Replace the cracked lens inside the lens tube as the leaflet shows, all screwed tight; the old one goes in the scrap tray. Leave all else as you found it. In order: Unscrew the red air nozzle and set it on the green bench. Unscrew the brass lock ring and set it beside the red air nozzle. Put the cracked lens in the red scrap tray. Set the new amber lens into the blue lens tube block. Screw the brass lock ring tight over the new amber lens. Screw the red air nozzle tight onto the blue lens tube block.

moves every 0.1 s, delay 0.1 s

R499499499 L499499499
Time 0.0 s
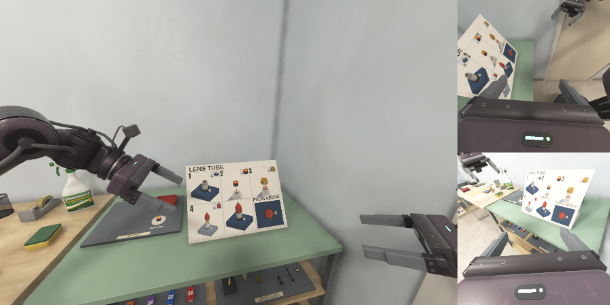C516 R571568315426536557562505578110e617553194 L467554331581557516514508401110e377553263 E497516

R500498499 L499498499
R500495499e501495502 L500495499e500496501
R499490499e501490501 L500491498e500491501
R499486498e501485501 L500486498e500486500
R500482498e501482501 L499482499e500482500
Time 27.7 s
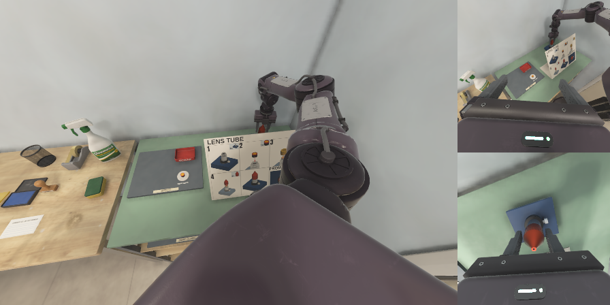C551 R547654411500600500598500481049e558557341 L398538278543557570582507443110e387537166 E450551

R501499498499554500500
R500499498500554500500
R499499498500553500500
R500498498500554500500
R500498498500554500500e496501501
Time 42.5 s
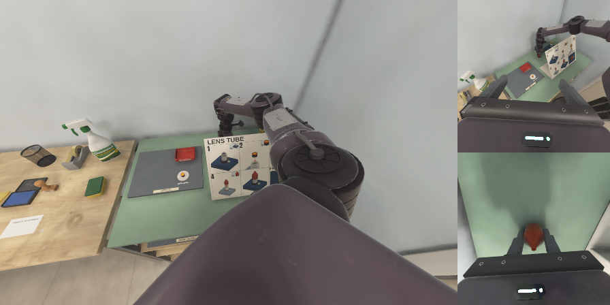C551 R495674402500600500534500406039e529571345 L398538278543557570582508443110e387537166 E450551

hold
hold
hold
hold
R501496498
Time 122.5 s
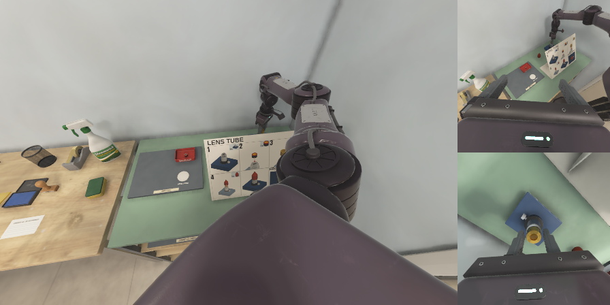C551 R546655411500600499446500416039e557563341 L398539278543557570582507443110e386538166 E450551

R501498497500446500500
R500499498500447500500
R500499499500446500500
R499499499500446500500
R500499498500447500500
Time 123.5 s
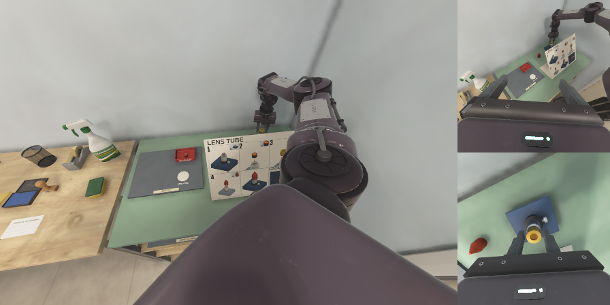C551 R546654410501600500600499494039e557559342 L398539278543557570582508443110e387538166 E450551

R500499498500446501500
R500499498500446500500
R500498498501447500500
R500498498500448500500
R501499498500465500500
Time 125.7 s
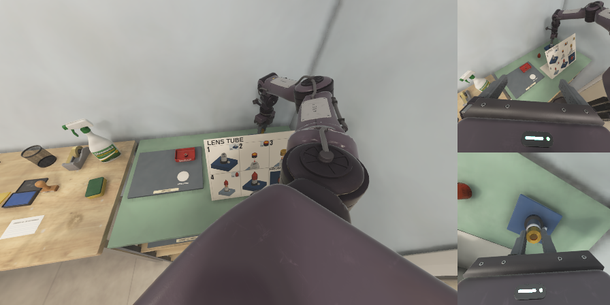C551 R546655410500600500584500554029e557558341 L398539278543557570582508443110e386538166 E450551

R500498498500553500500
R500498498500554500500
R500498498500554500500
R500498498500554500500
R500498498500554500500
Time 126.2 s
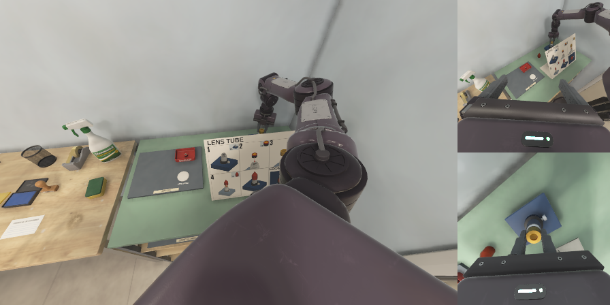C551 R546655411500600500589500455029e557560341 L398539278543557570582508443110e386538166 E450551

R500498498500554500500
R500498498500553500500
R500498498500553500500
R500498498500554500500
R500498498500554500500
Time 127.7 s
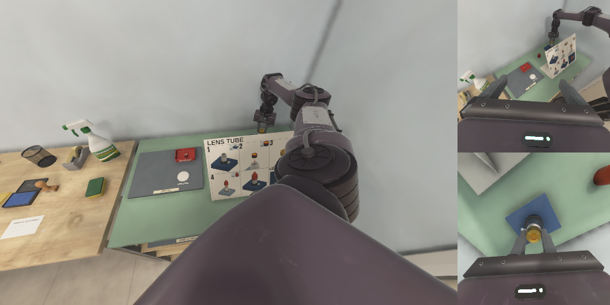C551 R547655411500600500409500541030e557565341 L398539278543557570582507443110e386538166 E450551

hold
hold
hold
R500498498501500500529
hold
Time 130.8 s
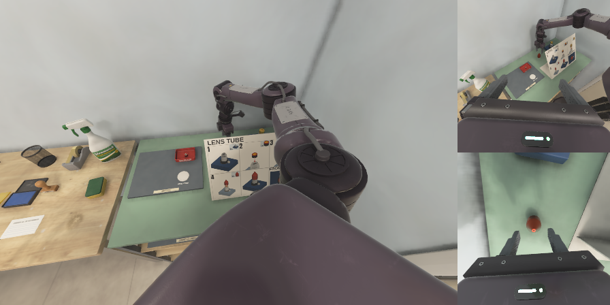C551 R495659401501600500536500407059e536564346 L399538278543557570582508443110e387538166 E450551

hold
hold
R501509498
R501520498
R500528498
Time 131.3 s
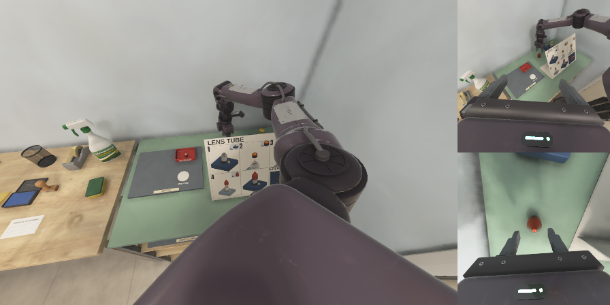C551 R495661402500600500536500407059e535565346 L399539278543557570582508443110e387538166 E450551

R500530499
R501523498
R501514498
R500506498
R501501498
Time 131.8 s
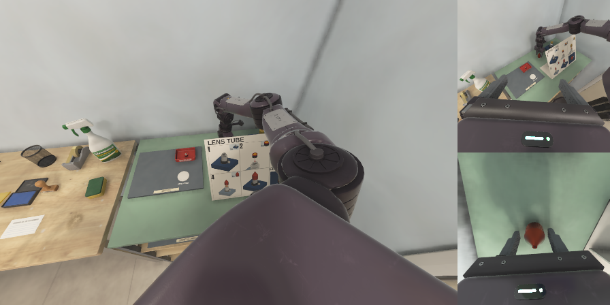C551 R495675402501600500536499407059e528572344 L399539278543557570582507443110e387538166 E450551

R501499498
hold
hold
hold
R501498498500500501460
R501498498500500501460
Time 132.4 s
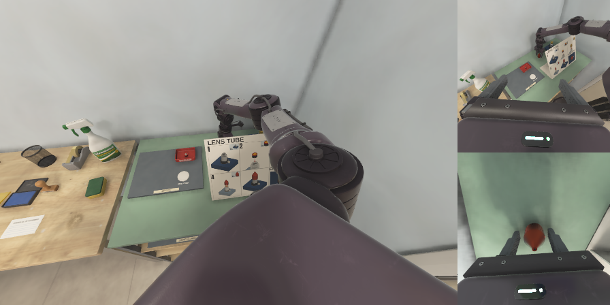C551 R495676402501600500536499407059e528572344 L398539278543557570582507443110e387538166 E450551

R501499498500500500460
R500499498500500500460
R500499498501500500460
hold
R501493498500497500500
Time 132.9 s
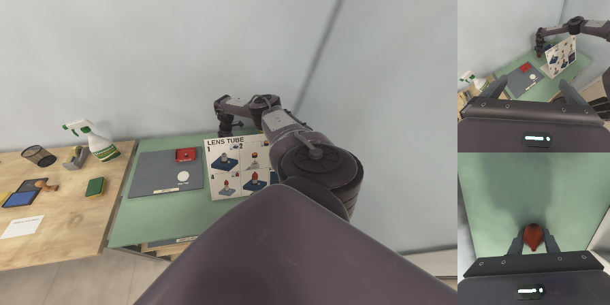C551 R495676402500600500537500407039e529572344 L398539278543557570582507443110e387538166 E450551

R501482498500492500500
R500469498500482500500
R501457498500469500500
R506452499500460500500
R514455500499455500500
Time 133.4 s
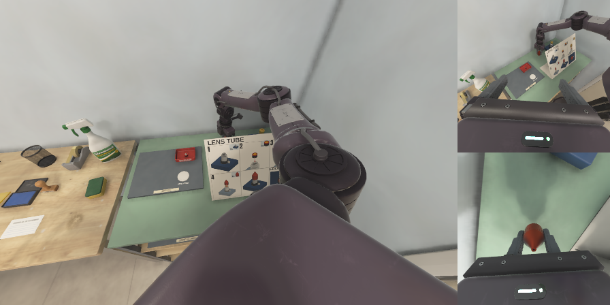C551 R494663402500600500562500421039e535565345 L399539278544557570582507443110e387538166 E450551

R523464502499452500500
R533473504500451500500
R542481506500451500500
R547487507500453500500
R550491507500455500500e519492494
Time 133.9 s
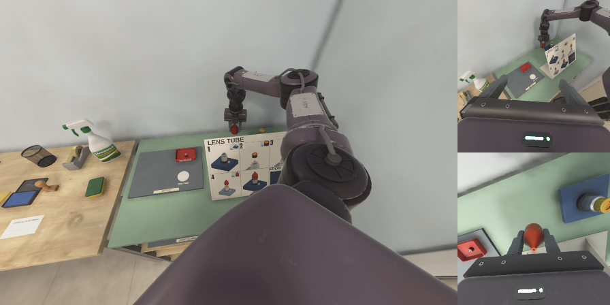C551 R509645404500600500600500501039e548555345 L398539278544557570582507443110e387538166 E450551

R550494507500456500500e515493494
R548495507501458500500
R546496506501460500500
R540498505500465500500
R530501504500473499500
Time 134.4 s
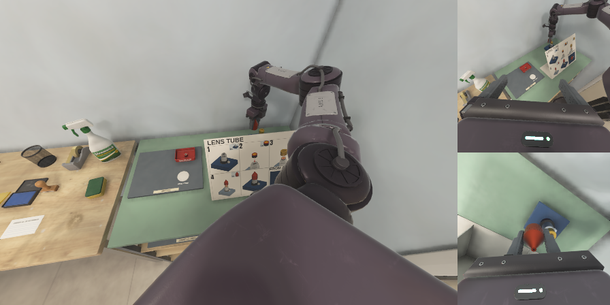C551 R536643409500600500567500574039e559552341 L398539278543557570582508443110e387538166 E450551

R519505502500481499500
R510508500500487500500
R505507499501492500500
R503504498501496500500
R501502498500498500500
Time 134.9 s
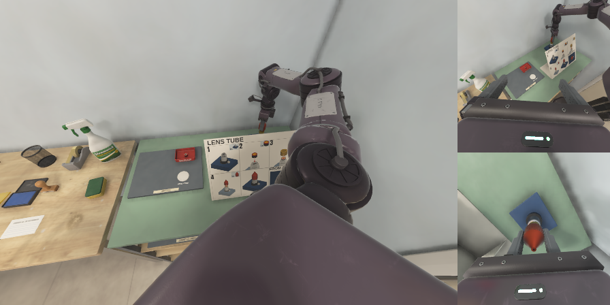C551 R546646410500600500538500593039e560553341 L398539278543557570582507443110e387538166 E450551

R500501498
hold
R499500498
hold
hold
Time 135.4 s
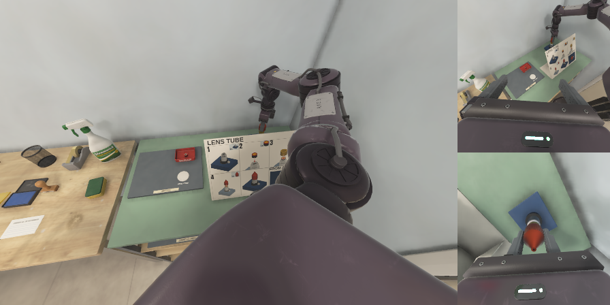C551 R546647411500600500536500593039e559553341 L398539278543557570582507443110e387538166 E450551

hold
hold
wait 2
R501506498
R502513498
R501513498
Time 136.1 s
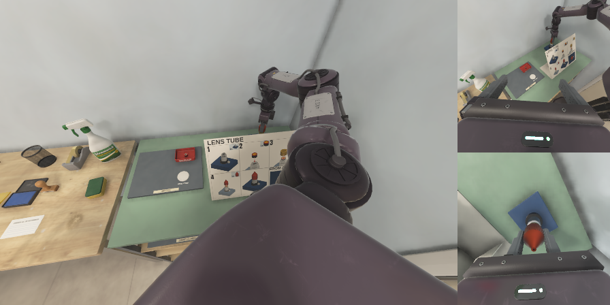C551 R547650410500600499536500593039e558554341 L398539278543557570582508443110e387538166 E450551

R501509498
R500506498
R500504498
R500502498
hold
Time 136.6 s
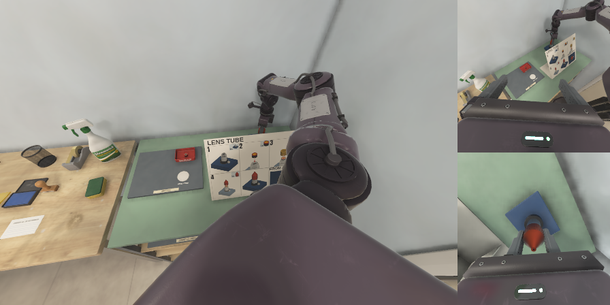C551 R547655411500600500536500593039e557556342 L398539278543557570582508443110e387538166 E450551

hold
hold
R501500498500522500500
R500500498500544500500
R500500498500551500500
R500500498500552500500
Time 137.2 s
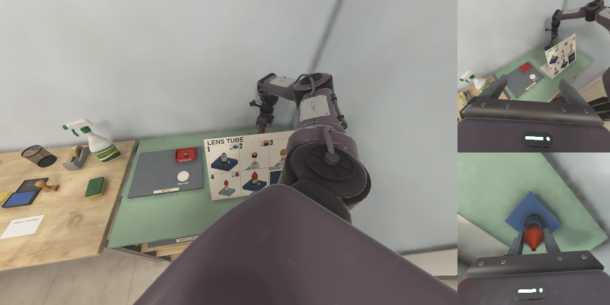C551 R547655411500600500565500576039e557557342 L398539278543557570582507443110e387538166 E450551

R500500498501553500500
R500500498501553500500
R500500498500552500500
R500500498500552500500
R500500498500552500500e496501501
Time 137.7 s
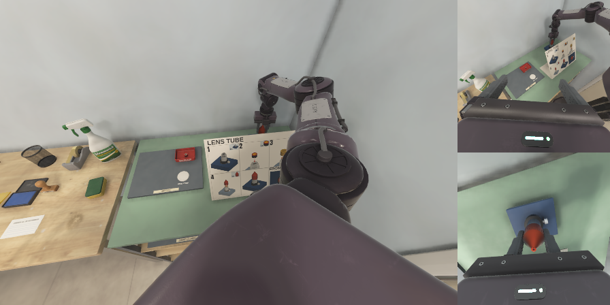C551 R546655411500600500599500487039e557559342 L398539278543557570582508443110e386538166 E450551

R500500499500552500500
R500500499500552500500
R500500499500552500500
R500500499500552500500
R500500499500552500500
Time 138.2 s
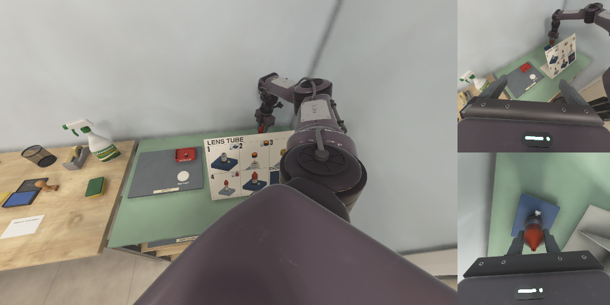C551 R546655411500600500542500409039e557560342 L398538278543557570582508443110e387538166 E450551

R500500499500552500500
R500500499500551500500
R500500499500552500500
R500500499500552500500
R501500499500552500500
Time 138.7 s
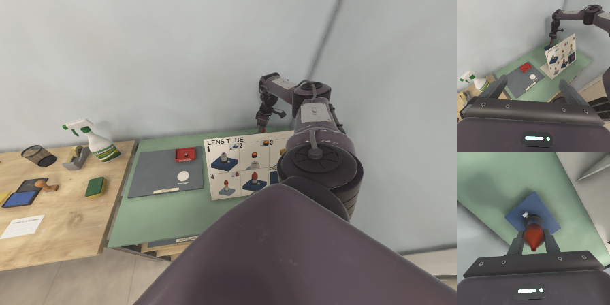C551 R546655411500600500446500416039e557562342 L398538278543557570582508443110e386538166 E450551

R501500499500552500500
R501500499500552500500
R501500499500552500500
R501500499500551500500e495501502
R501500499500548500500
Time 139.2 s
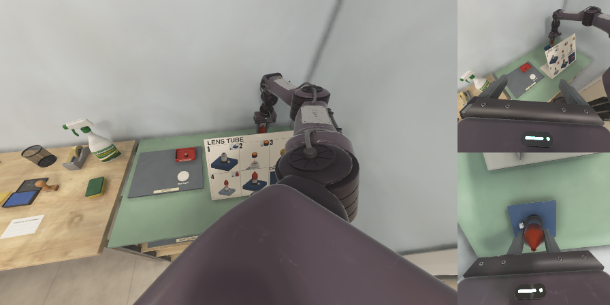C551 R547655411500600500400500500039e556564342 L398538278543557570582508443110e387538166 E450551

R501500499500530500500
hold
R500500499500501500500
hold
R500499499
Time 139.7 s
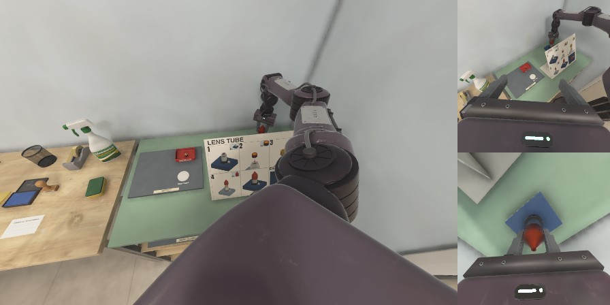C551 R547655411500600500411500545039e556564342 L398539278543557570582508443110e387538166 E450551

hold
hold
hold
R501499499500500500510
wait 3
R500499498
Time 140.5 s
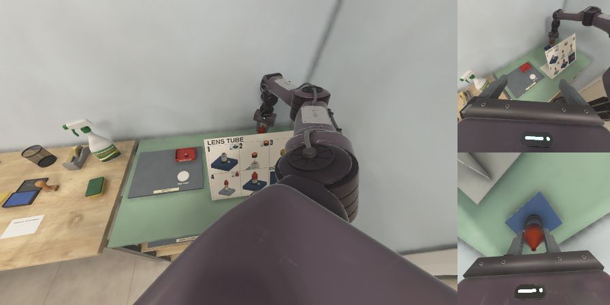C551 R547655411500600500411500546046e557564341 L398539278543557570582508443110e387538166 E450551

hold
R500498497500498500500
R500499497500481500500
R499499497500461500500
R500499498500451500500
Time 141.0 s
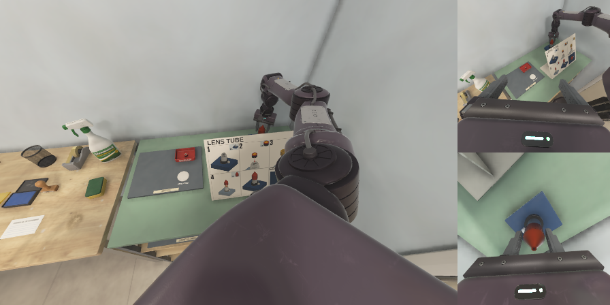C551 R547655411500600500406500534049e556564341 L398539278543557570582508443110e387538166 E450551

R501499498500448500500
R500499498500448500500
R500498497501448500500
R500498497501448500500
R500498498500448500500
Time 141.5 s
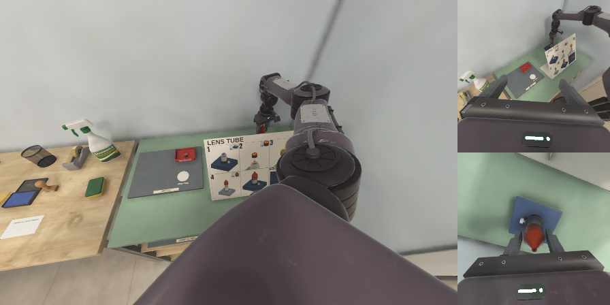C551 R547655411500600500420500441049e557563341 L398539278543557570582507443110e387538166 E450551

R500499498500449500500
R500499498500449500500
R500499498500449500500
R500499498500448500500
R501498498500448500500e496494502
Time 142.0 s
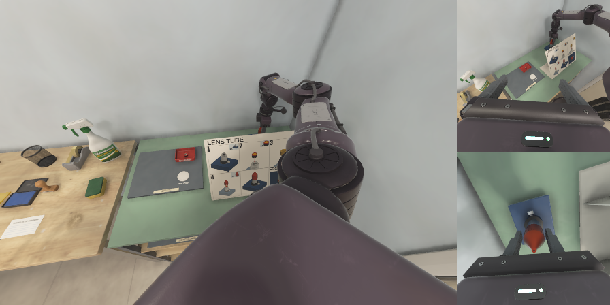C551 R547655411500600500506500400049e557561341 L398539278543557570582507443110e387538166 E450551

R500498498501448500500
R500498499501449500500
R500499498500449500500
R500499498500448500500
R500499498500448500500
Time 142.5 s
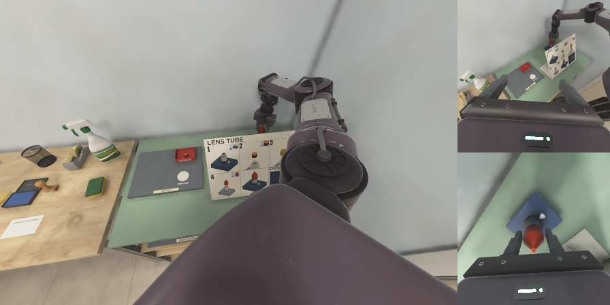C551 R547655411500600500588500452049e557559342 L398538278543557570582508443110e386538166 E450551

R500498498500448500500
R500498499500448500500
R500499498500448500500
R499499498500448500500
R500498498500449500500
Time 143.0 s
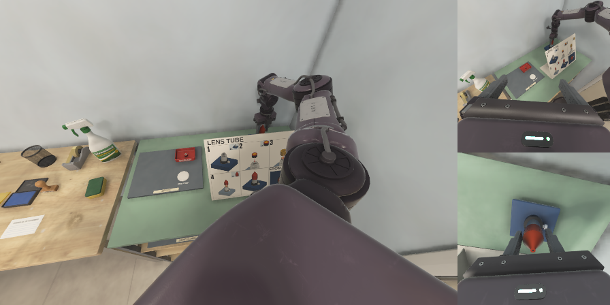C551 R547655411500600500588500548049e557557342 L398538278543557570582508443110e387538166 E450551

R500498498500450501500
R501499498500466501500
R501499498501487500500
hold
R500498498
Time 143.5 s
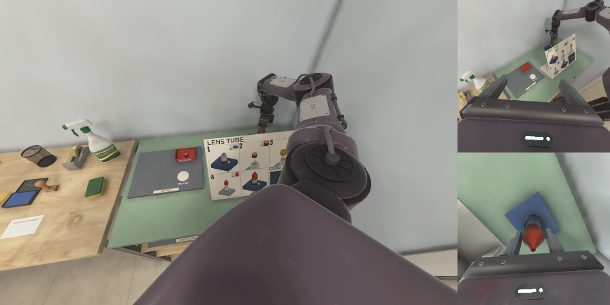C551 R547655411500600500535500594049e557556342 L398538278543557570582507443110e387538166 E450551

R500498499500501500460
R500498499500501500460
R500499498500500500460
hold
R500499499500500500490
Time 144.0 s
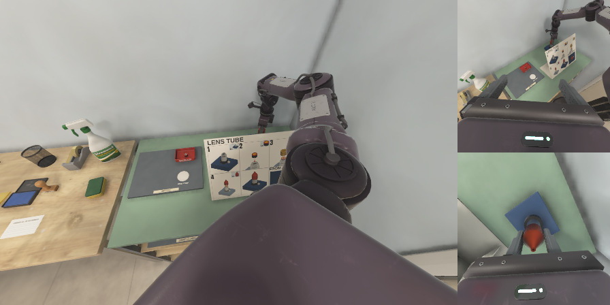C551 R547655411500600500536500593040e557556342 L398539278543557570582507443110e387538166 E450551

R500499499500500500490
R500499499500501500490
R500499499500518500500
R500499499500539500500
R500499499500550500500e496501502
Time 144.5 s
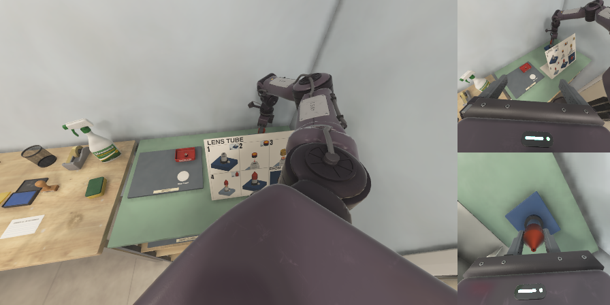C551 R546655411500600500546500589039e557557342 L398538278543557570582508443110e386538166 E450551

R500499499500552500500
R500499499500552500500
R500499499500552500500
R500499499500552500500
R500499499500553500500
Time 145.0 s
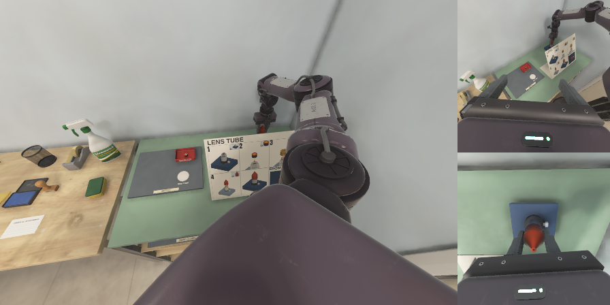C551 R546655411500600500599500511039e557558342 L398539278543557570582508443110e386538166 E450551

R500499499500552500500
R500499499500552500500
R500499499500552500500
R500499499500552500500
R500499499500553500500
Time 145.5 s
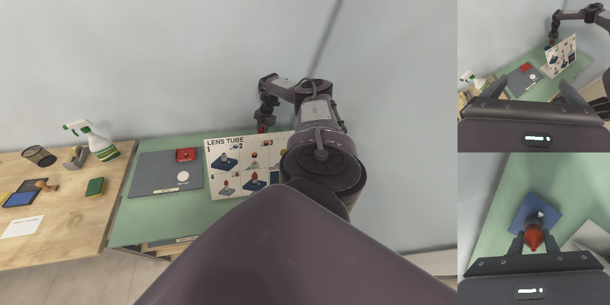C551 R546655411500600500563500422039e557560342 L398539278543557570582508443110e386538166 E450551

R500499499500553500500
R500499499500552500500
R500499499500552500500
R500499499500552500500e495501500
R500499498500552500500
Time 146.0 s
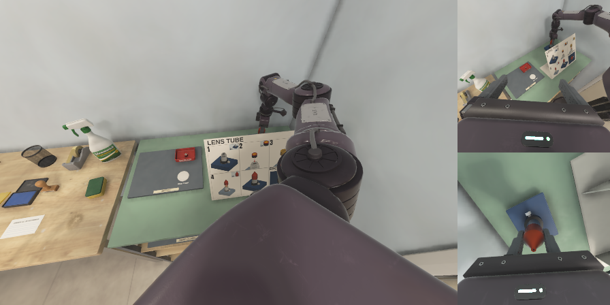C551 R546655411500600500468500405039e557562342 L398539278543557570582508443110e386538166 E450551

R500499498500552500500
R500499498500552500500
R500499498500552500500
R500499498500552500500
R500499498500552500500
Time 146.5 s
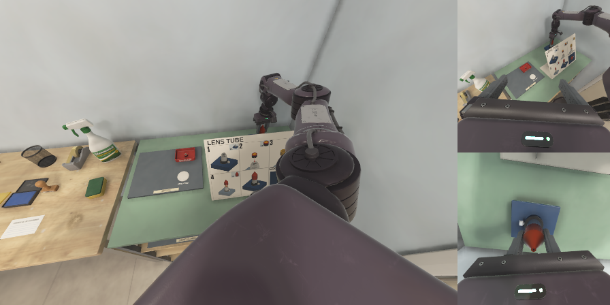C551 R546655411500600500403500476039e557564341 L398539278543557570582508443110e386538166 E450551

R500499498500550500500
R500499498500533500500
R500499498500513500500
hold
hold
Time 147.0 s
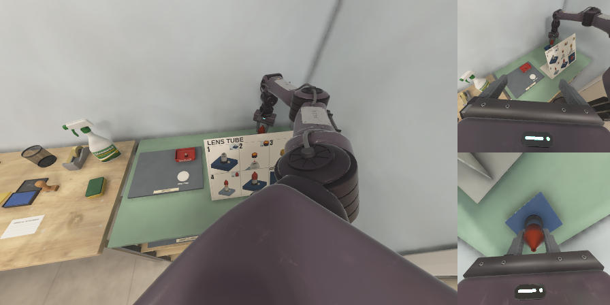C551 R546655411500600499411500545039e556565341 L398539278543557570582508443110e386538166 E450551

R500499498500500500510
hold
hold
hold
R500499498500498500500
R501498498500482500500
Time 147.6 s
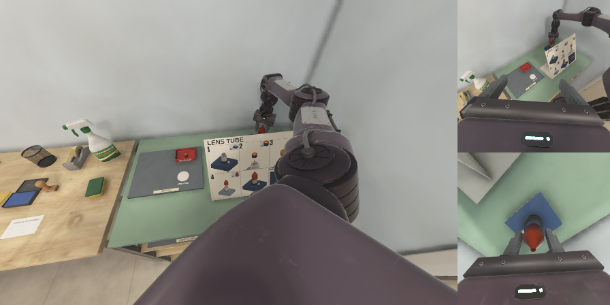C551 R546655411500600499410500545049e556565341 L398539278543557570582507443110e386538166 E450551

R501498497500461500500
R500498497501451500500
R500499498500448500500
R500499498500448500500
R499499498500448500500e497495502
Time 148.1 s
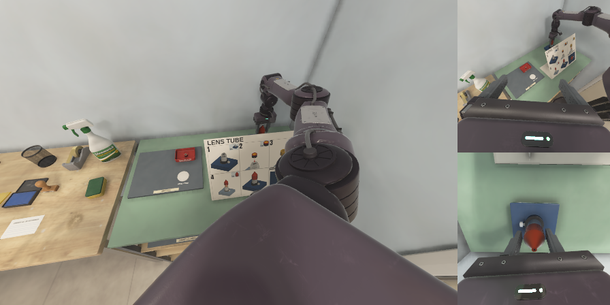C551 R546655411500600500406500467049e556564341 L398539278543557570582508443110e386538166 E450551

R501499498500448500500
R500498498500449500500
R501498498500449500500
R500499498500448500500
R500499498501448500500
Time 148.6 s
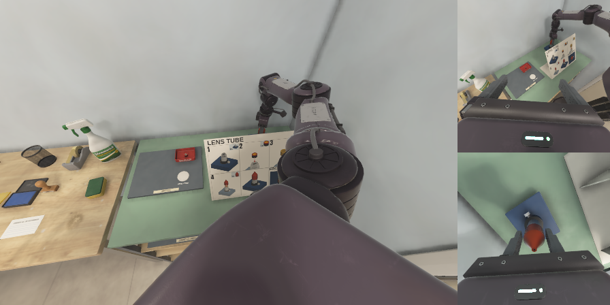C551 R547655411500600500477500403049e557562341 L398539278543557570582507443110e387538166 E450551

R500498498500448500500
R500498498500448500500
R499499498500448500500
R501499498500449500500
R500499498500449501500
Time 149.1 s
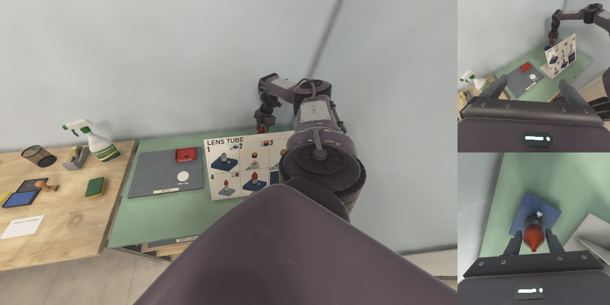C551 R546655411500600500570500428049e557560342 L398539278543557570582508443110e387538166 E450551

R500499498500448500500e497494500
R500498498501448500500
R500498498501449500500
R501499498500449500500
R500499498500448500500
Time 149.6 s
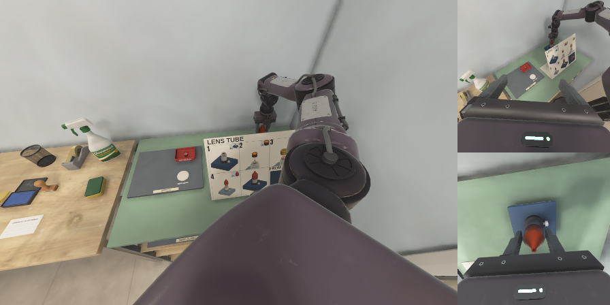C551 R546654411500600500598500520049e558557342 L398538278543557570582508443110e387537166 E450551

R500499498500448500500
R500498498500448500500
R500498498500450500500
R500499498500467500500
R500499499500487500500
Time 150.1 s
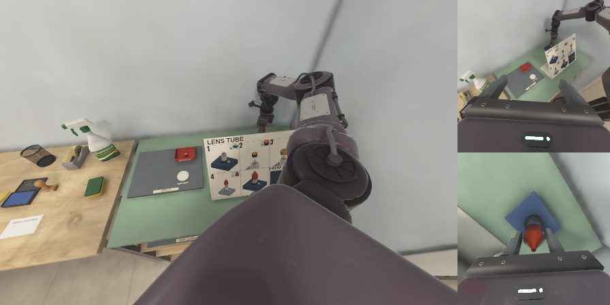C551 R547654411500600500541500591049e557555342 L398538278543557570582508443110e387537166 E450551

hold
hold
R500498497500501500460
R500498497500501500460
R500499498500500500460
hold
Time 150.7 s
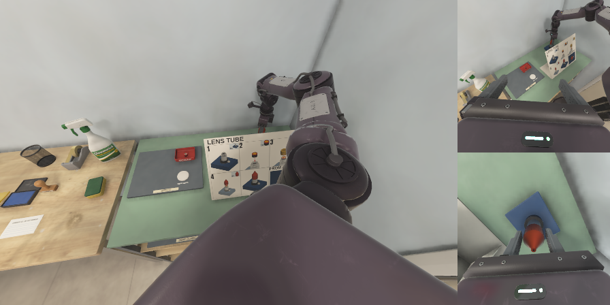C551 R546654411500600500536500593049e557555342 L398538278543557570582507443110e387537166 E450551

hold
R501498498501500500490
R501498498501502500490
R501498498500518500490
R500498498500539500500
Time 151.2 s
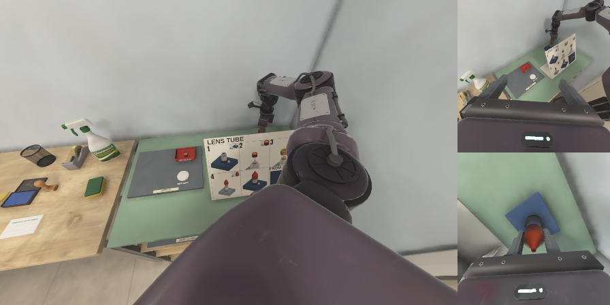C551 R546654410500600500537500593040e557555342 L398538278543557570582507443110e387537166 E450551

R500498498500549500500
R500498498500552500500
R500498498500552500500
R500498498500551500500e495501501
R500498498500552500500
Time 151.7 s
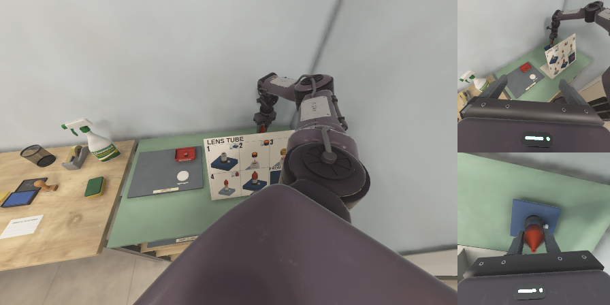C551 R546654411500600500595500530040e557557342 L398538278543557570582508443110e386537166 E450551

R500498498500552500500
R500498498500552500500
R500498498500552500500
R500498498500552500500
R500498498500552500500
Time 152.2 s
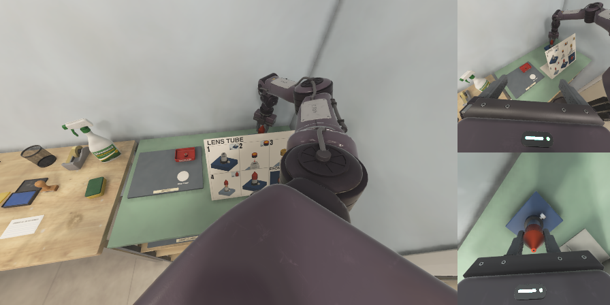C551 R546655411500600500577500436040e557559341 L398538278543557570582507443110e386538166 E450551

R500498498500551500500
R500498498500551500500
R500498498500552500500
R500498498500552500500
R500498498500552500500
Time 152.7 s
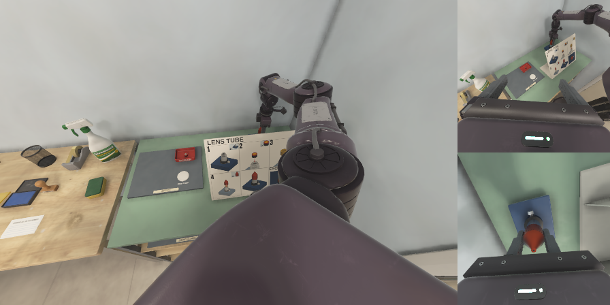C551 R547655411500600500488500401040e557561341 L398538278543557570582508443110e386538166 E450551

R500498498500552500500
R500498498500552500500
R500498498500552500500e494501503
R500498498500552500500
R500498499500552500500
